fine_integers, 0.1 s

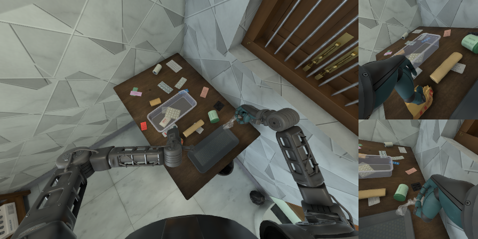R 426 -339 912, -9 28 -96, 99 -5 -10, 0, tips 17 35 106, 20 48 107, 7 45 63, -10 43 56. L 372 -17 831, 2 -20 -98, -98 -20 2, 21, tips 16 -22 106, 16 -73 108, 6 -44 74, -10 -40 66. Base. Head -6 69. Camera 216 -6 1518, 36 -4 -93, -10 -99 0
42550,-33865,91217,-21000,-19601,-1842,0,1728,3520,10586,1989,4794,10714,656,4476,6296,-1022,4286,5559,37172,-1727,83144,23212,-18957,2160,2149,1645,-2167,10650,1650,-7271,10780,618,-4363,7406,-990,-4037,6573,0,0,0,-1014,11983

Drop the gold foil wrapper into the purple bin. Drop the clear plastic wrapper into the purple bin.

42566,-33889,91214,-21000,-19601,-1842,0,1855,4455,10084,2179,3769,9950,656,4484,6298,-1017,4208,5617,36438,-1226,80607,23215,-18955,2149,1780,1645,-2414,10600,1649,-7024,10730,645,-4372,7374,-989,-4037,6583,5,-1,1,-1021,11972
